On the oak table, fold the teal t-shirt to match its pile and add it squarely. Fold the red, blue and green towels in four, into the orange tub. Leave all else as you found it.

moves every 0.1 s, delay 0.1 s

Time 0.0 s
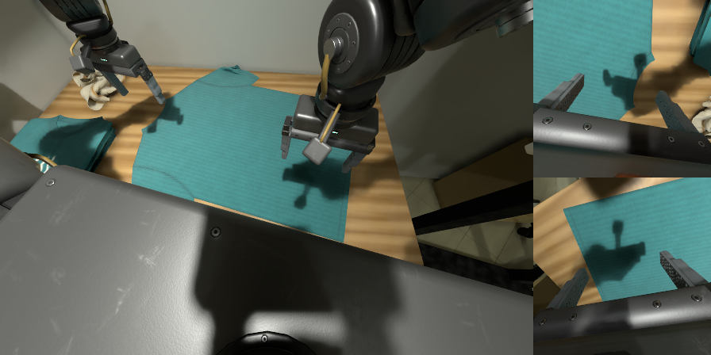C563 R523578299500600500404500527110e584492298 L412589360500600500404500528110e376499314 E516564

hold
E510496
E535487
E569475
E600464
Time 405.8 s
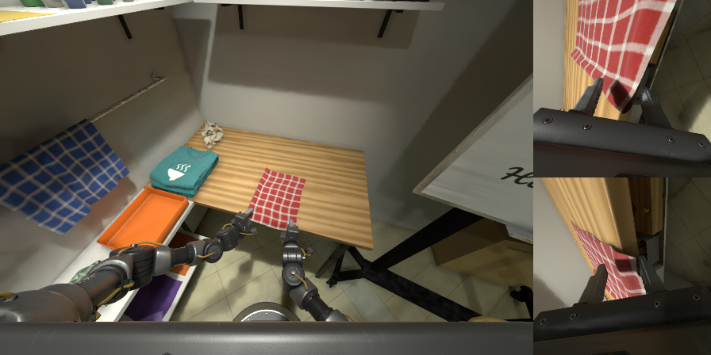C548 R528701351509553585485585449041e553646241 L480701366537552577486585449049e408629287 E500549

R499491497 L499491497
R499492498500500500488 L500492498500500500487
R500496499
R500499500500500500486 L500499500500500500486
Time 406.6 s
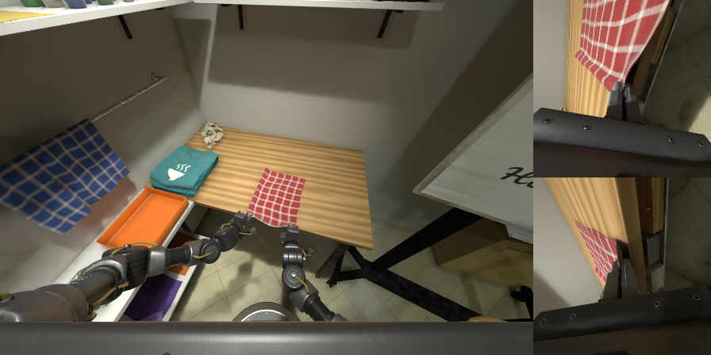C548 R527698350509553584485585449003e553646239 L480697364536552577486585449003e405629287 E500549

L500500499
hold
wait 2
R500493501501500500500 L499493500501500500500
R499486503 L499486501
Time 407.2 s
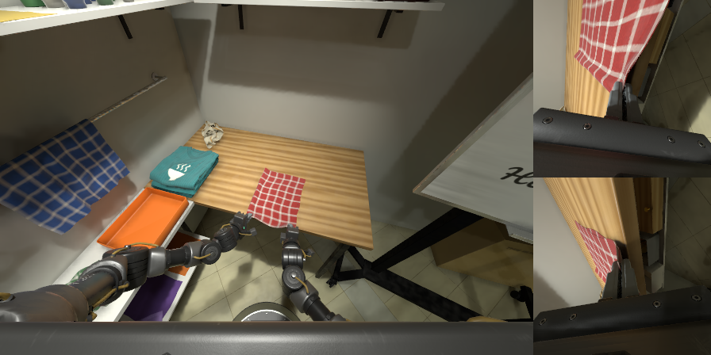C548 R527698349509553585485585449003e553646239 L480698364536552577486585449003e405629286 E500549

R499478505501499500500 L498478501501499500500e488492505
R499473507502499499500 L498472502502499500500
R500470507502499499500 L498469502502499500500
R499468507502499500500 L498469502502499500500
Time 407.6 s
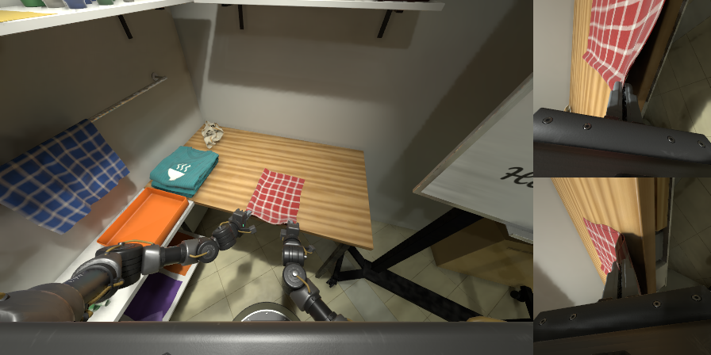C548 R527690351509551585486586450003e554646239 L479690364536551578486586450003e401626288 E500549

R499468507502499500500 L498468502502499500500e488491504
R499467508503498500500 L498467502503498499500e489491505
R499466508503498499500 L498466502503498499500e490492505
R499465508504498499500 L498466502503498500500e492493503
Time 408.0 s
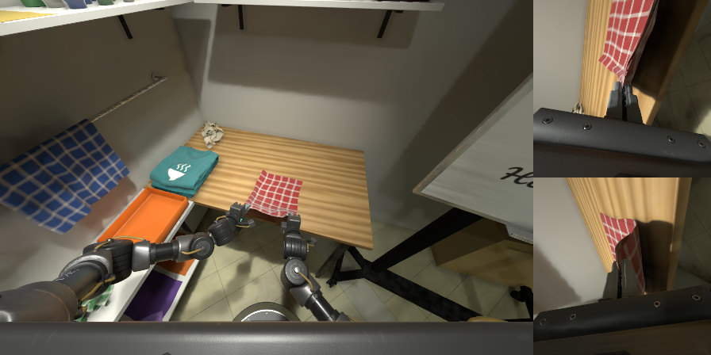C548 R527677354507549587487587452003e555646240 L478677365535549580487587453003e395623289 E500549

R499463509504498500500 L498463503504498500500e493493503
R499463508504498500500 L498463502504498499500e494493504
R499463508504498499500 L498463502504497499500e495494504
R499463508504498499500 L498463502504497499500e497495504
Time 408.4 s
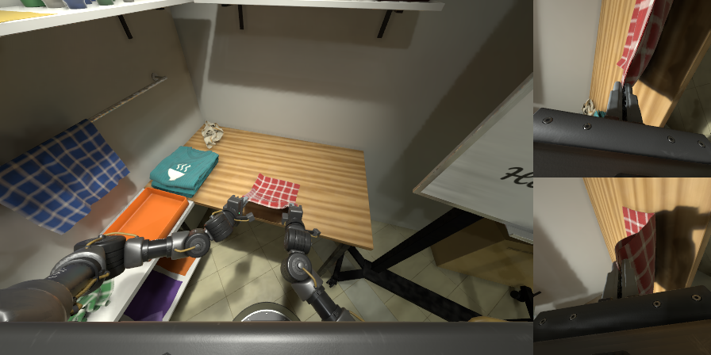C548 R526663357505544590489589456003e555646242 L477663366533545583489589456003e392620290 E500549

R499464508504498499500 L498464502504497500500e498495504
R499465507504497500500 L498465502504498500500e499496505
R499467507504497500500 L499466502505497499500e501497505
R500467507505498499500 L498467502505497499500
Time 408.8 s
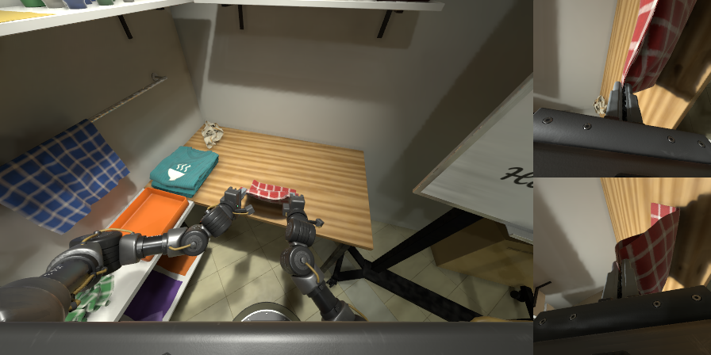C548 R526648360502540592492592461003e554646246 L476648366530540587491591461003e391618292 E500549

R499467507505498499500 L499468502505497499500
R498468506505497499500 L498469502505497500500
R498468506505497499500 L499468502505497500500
R499468506505497500500 L499467502505497499500e511502506
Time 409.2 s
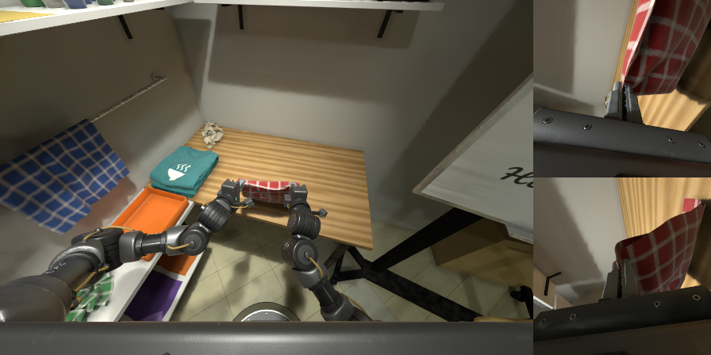C548 R525635363499534594494594466003e553645251 L476635367527534590494594466003e392617294 E500549

R499468506505497500500 L500467502505497499500e513502507
R500468506505497499500 L499468502505497499500e516504506
R500470505505497499500 L499470501505497499500e519506504
R500471504505497499500 L499472501505497499500e521511498
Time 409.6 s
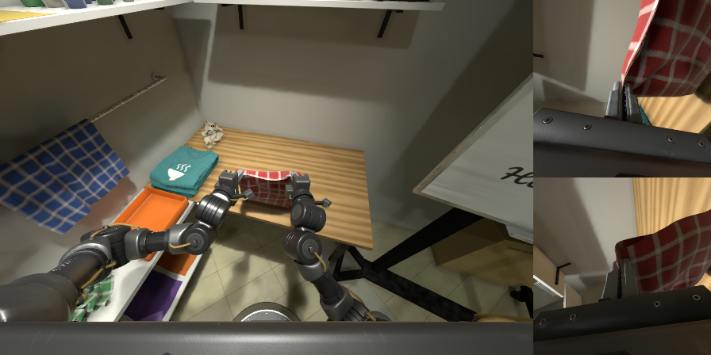C548 R525622365495528596496596472003e552644256 L475622368524528593496596472003e397618296 E500549

R500473502504497500500 L500474501505497500500e525517493
R500474502504497499500 L500475500505496500500e528520490
R499475502505497499500 L499476500505496499500e529519489
R499475503505498499500 L499475501505497499500e529518489
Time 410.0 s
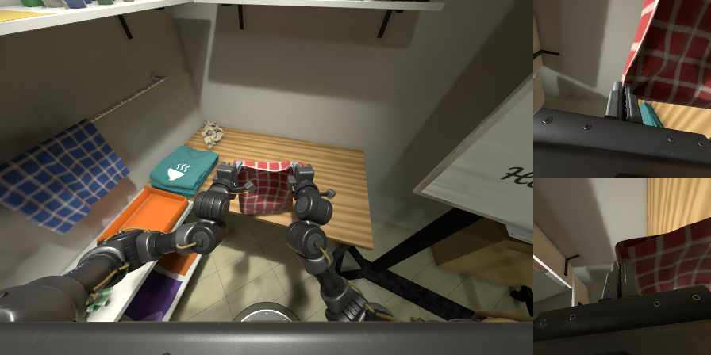C548 R525611367492522597498597478003e553643261 L475611368520522595497597478003e405623294 E500549

R500476502505498500500 L499476501505497500500e530517489
R500476502504497500500 L499477500505497499500e531515490
R500481501504497500500 L499481500504497499500e526511491
R500486500 L500486500e521508493
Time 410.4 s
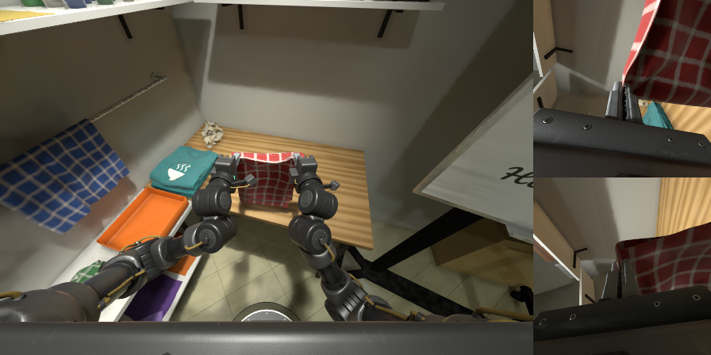C548 R525601368488516598499599484003e553642265 L475601368517516597499599484003e417630290 E500549

R500492500 L500492500
hold
L499499500501499500500
hold
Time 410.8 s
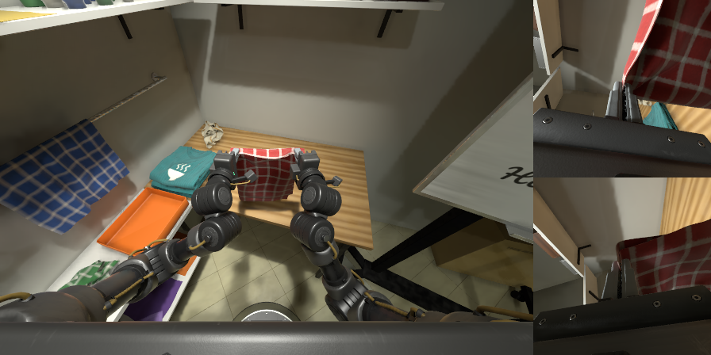C548 R525598368487514598499599486003e554642267 L474598368515514598500599486003e422632289 E500549

hold
hold
hold
hold
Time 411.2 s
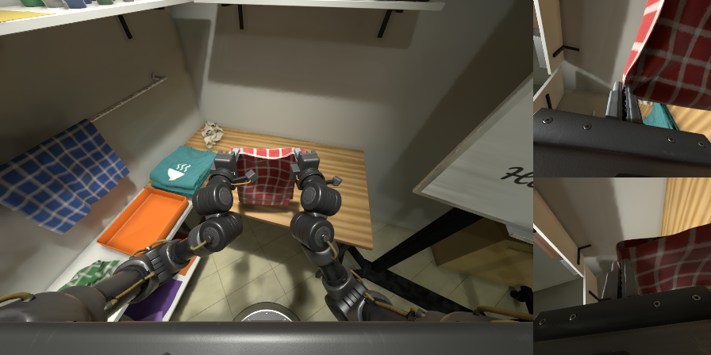C548 R525598368487514598499599486003e553642267 L475598368514514598500599486003e423632288 E500549

hold
hold
hold
hold
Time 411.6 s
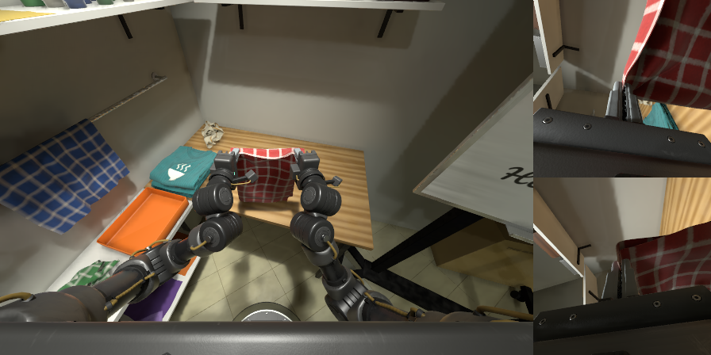C548 R525598368487514598499599486003e554642267 L475598368514514598500599486003e423632288 E500549

hold
hold
hold
L500500500
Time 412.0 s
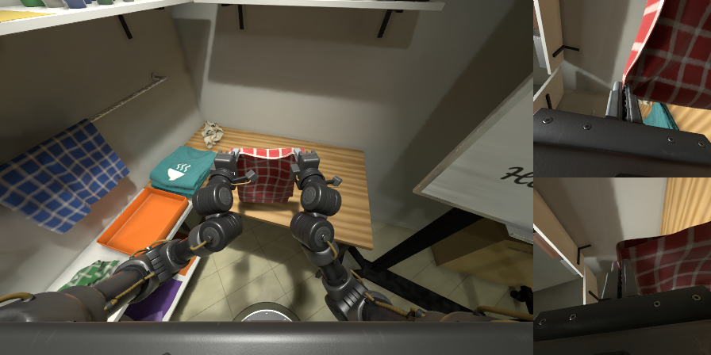C548 R525598368487514598499599486003e554642267 L475598368514514598500599486003e423632288 E500549

hold
hold
hold
hold
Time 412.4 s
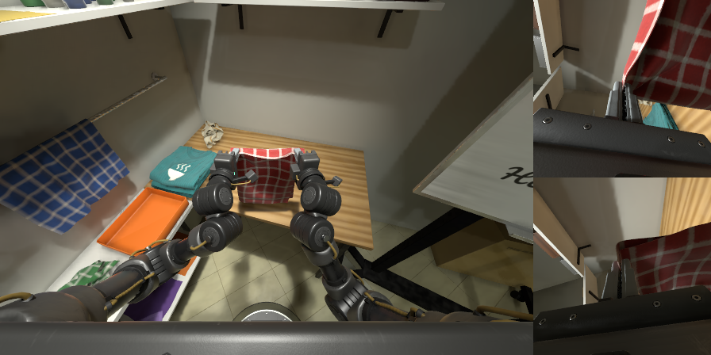C548 R525598368487514598499599486003e554642267 L475598368514514598500599486003e423632288 E500549

hold
hold
hold
hold
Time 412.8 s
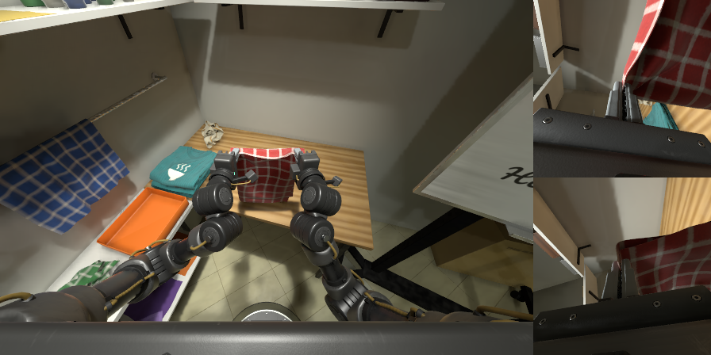C548 R525598368487514598499599486003e554642267 L475598368514514598500599486003e423632288 E500549

hold
hold
hold
B502500498
B509500493
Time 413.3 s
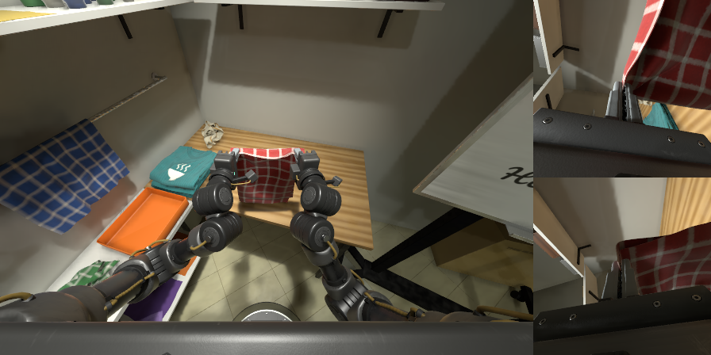C548 R525598368487514598499599486003e554642267 L475598368514514598500599486003e423632288 E500549

B519500485
B530499478
B540499470
L502502505 B549499464
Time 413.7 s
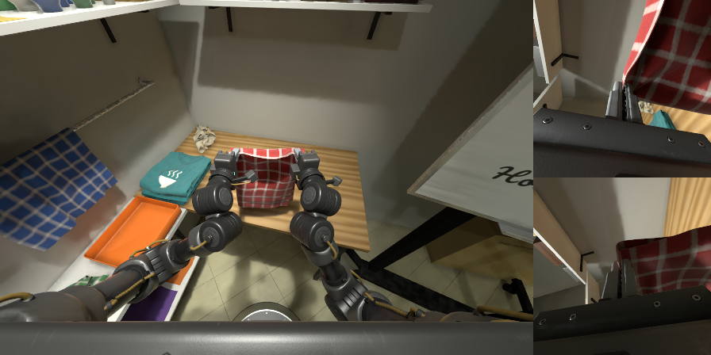C548 R525597368487514598499599486003e553642267 L475597369514513598500599487003e422632286 E500549

R502501502 L502501502500501500500 B556498458
B561497453
B564497452
L502500501 B567497452
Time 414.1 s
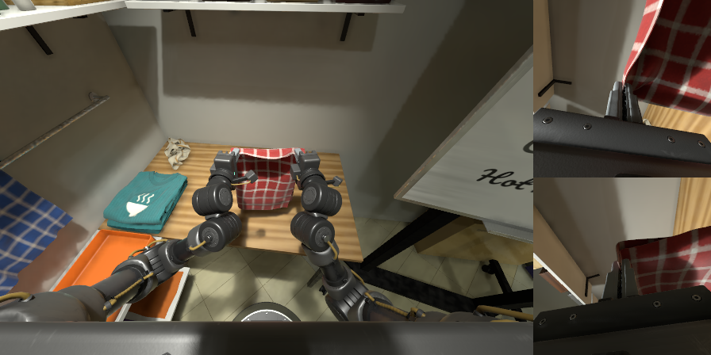C548 R525597368487514598500599486003e553642265 L475598368515514598500599486003e421632284 E500549

B567497452
B565497452
B559497456
B553498461
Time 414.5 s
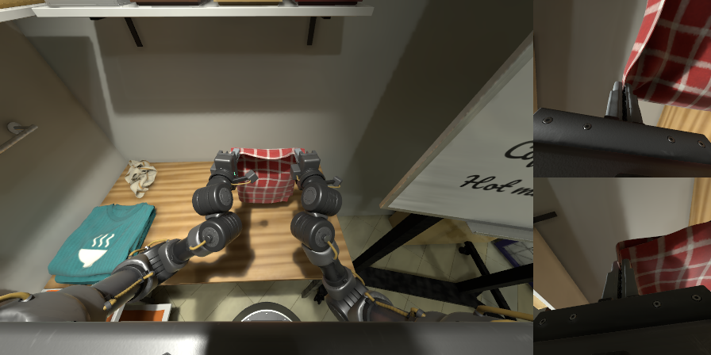C548 R525598368487514598500599486003e553642264 L475598368515514598500599486003e421632283 E500549

L500497495 B547498466
B538499472
R499499498 B529499479
L499499498 B518499487
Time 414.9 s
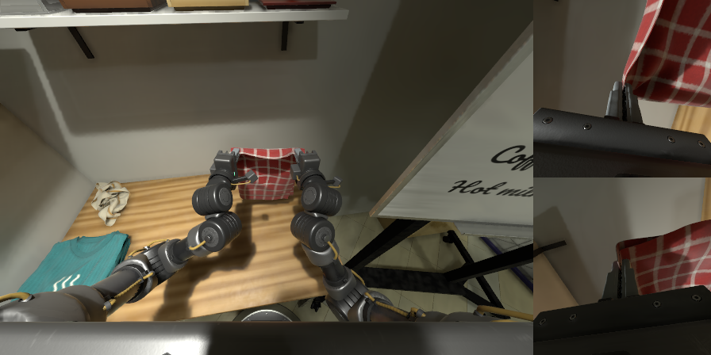C548 R525598368487514598499599486003e554642265 L475598368515514598500599486003e421632286 E500549

R498498496
B501500503
R499497495 B499500508
B500500514
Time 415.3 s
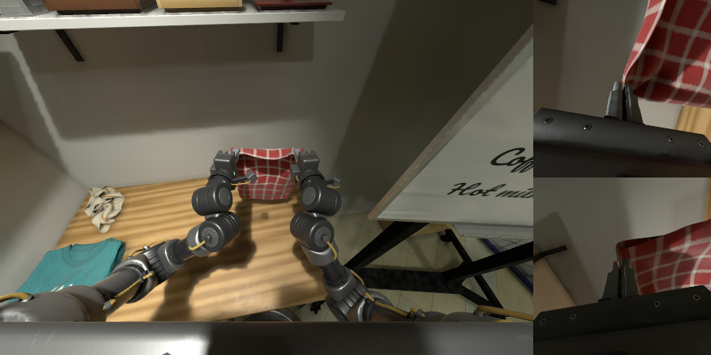C548 R524598368487514598500599486003e554642267 L475598368515514598500599486003e422632289 E500549

L499501502 B500500521
R499501503 B501500527
B501500533
L499499498500499500500 B501500539
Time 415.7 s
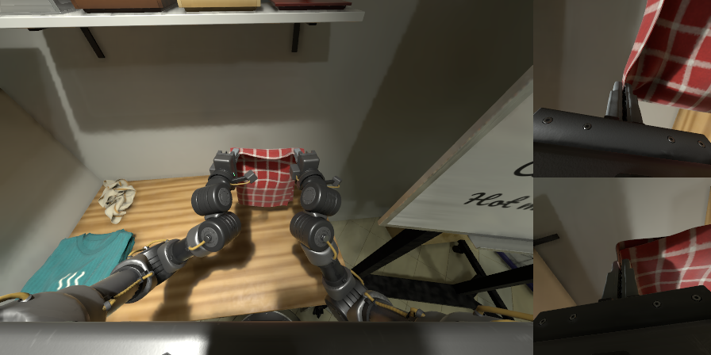C548 R524598368487514598499599486003e554642266 L474598368515514598500599486003e422632289 E500549

L498499498 B501500544
B502500549
B502500554
B502500559
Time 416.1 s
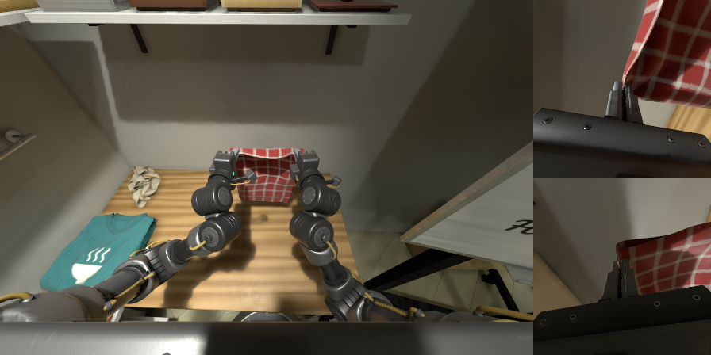C548 R524598368487514598499599486003e554642266 L474598368514514598500599486003e424632290 E500549

R499500500 B502500563
B502500568
R499499499 B502500571
L499499499 B502500574
